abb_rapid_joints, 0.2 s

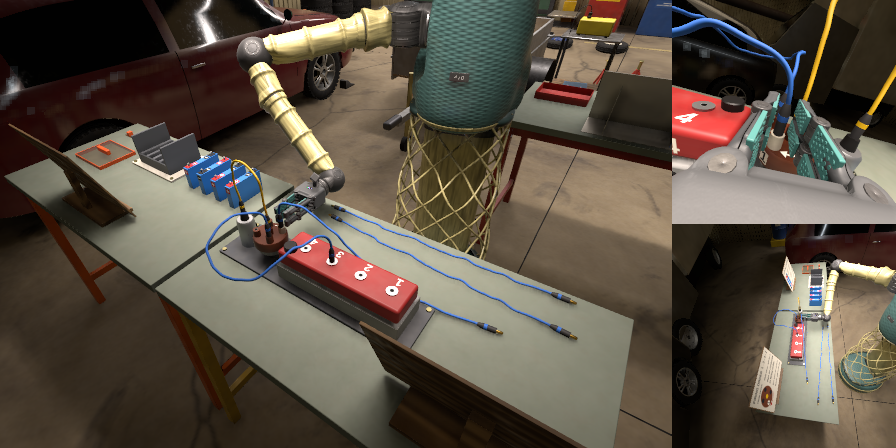R joints 85 57 46 116 -33 86 130, 741 -369 148, 97 -23 0, -23 -97 0, 24. Torso joints 826. Camera 1478 140 815, -71 -33 -63, -40 92 -4
MoveAbsJ [85.0,56.8,46.1,116.3,-32.8,85.9,130.5], vmax, fine, tool0;
g_MoveTo 23.6;
Set_torso [826.4];

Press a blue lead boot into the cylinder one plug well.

MoveAbsJ [85.3,57.8,46.2,118.9,-31.9,86.9,130.0], vmax, fine, tool0;
